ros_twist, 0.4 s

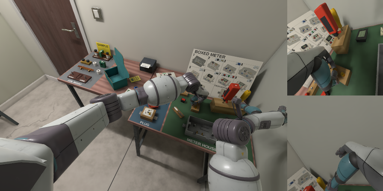R 538 -396 275, 86 -30 -41, -21 -95 24, 119, tips 21 -14 152, 30 130 154, 6 130 155. L 710 -209 34, 0 0 -100, -63 78 0, 0, tips 24 -43 132, 27 -70 135, 9 -55 83. Camera 103 18 726, 64 15 -75, 22 -97 0

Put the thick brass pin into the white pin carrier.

right_twist: {linear: {x: 0.000, y: 0.000, z: 0.000}, angular: {x: 0.00, y: 0.00, z: 0.00}}
right_gripper: {position: 0.119}
right_thumb: {thumb_x: 0.000, thumb_y: 0.000, thumb_z: 0.000}
right_index: {index_x: 0.000, index_y: 0.000, index_z: 0.000}
right_middle: {middle_x: 0.000, middle_y: 0.000, middle_z: 0.000}
left_twist: {linear: {x: 0.000, y: 0.000, z: 0.059}, angular: {x: 0.00, y: 0.00, z: 0.00}}
left_gripper: {position: 0.000}
left_thumb: {thumb_x: 0.000, thumb_y: 0.000, thumb_z: 0.000}
left_index: {index_x: 0.000, index_y: 0.000, index_z: 0.000}
left_middle: {middle_x: 0.000, middle_y: 0.000, middle_z: -0.008}
